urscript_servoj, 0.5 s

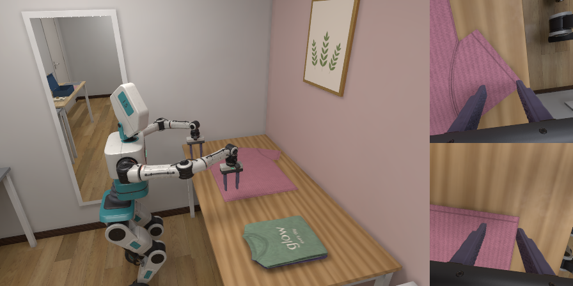R joints 93 19 -88 43 90 -94 115, 629 -213 89, 0 0 -100, -100 0 0, 60. L joints 84 51 -78 92 86 -97 -49, 500 290 62, 0 0 -100, -100 0 0, 60. Torso joints 283. Base. Camera 237 -1546 1050, 20 88 -43, 97 -23 -3
servoj([1.6295, 0.3242, -1.5412, 0.7579, 1.5761, -1.6452, 2.0056]) # right
rq_move(135) # right
servoj([1.4585, 0.8839, -1.3680, 1.6021, 1.5047, -1.6917, -0.8624]) # left
rq_move(135) # left
set_torso([0.283])
set_base([0.000, 0.000, 0.0000])

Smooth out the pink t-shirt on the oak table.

servoj([1.5734, 0.3396, -1.5405, 0.7834, 1.5535, -1.5949, 2.0145]) # right
servoj([1.4211, 0.8894, -1.3772, 1.6010, 1.4807, -1.6534, -0.8705]) # left
